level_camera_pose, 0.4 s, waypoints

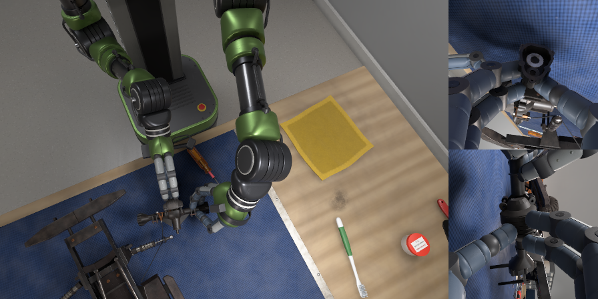R -84 650 134, 24 8 -97, 8 -99 -6, 5, tips 0 -14 142, 12 11 142, -12 5 140. L -18 650 110, -57 82 10, 21 26 -94, 6, tips 0 18 143, 12 -8 144, -12 -3 145. Camera 722, 6 93 36, 100 -6 0
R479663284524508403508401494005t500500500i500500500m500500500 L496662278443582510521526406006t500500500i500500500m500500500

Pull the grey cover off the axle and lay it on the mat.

R478662286524508403508401494000t500529482i500481491m500487495 L496662277443582509521525405000t500468482i500530481m500524484
